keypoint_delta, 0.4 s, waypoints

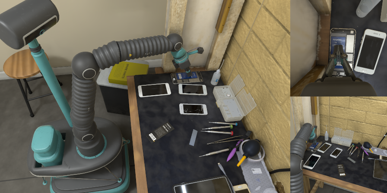R 230 768 777, 45 89 9, 19 0 -98, 0. Camera 790, 0 78 63, 100 0 0

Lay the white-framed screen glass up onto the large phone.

R490484493509492541523492463
